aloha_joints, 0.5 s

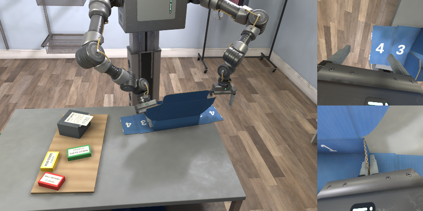R joints 63 23 -130 100 5 -63 115, 496 -131 25, 67 13 -73, 18 -98 -2, 2. L joints 76 36 -117 98 -54 -18 137, 469 277 62, 6 -1 -100, -20 -98 0, 110. Torso joints 799. Base. Camera 1484 -458 876, -77 28 -57, 32 95 4
[1.331, 0.634, -2.033, 1.703, -0.947, -0.307, 2.396, 1.00, 1.101, 0.407, -2.273, 1.740, 0.096, -1.094, 2.000, 0.02, 0.799, 0.000, 0.000, 0.000]

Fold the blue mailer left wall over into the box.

[1.283, 0.603, -2.042, 1.554, -0.926, -0.225, 2.358, 1.00, 1.085, 0.401, -2.251, 1.713, 0.047, -1.075, 2.008, 0.00, 0.798, 0.000, 0.000, 0.000]
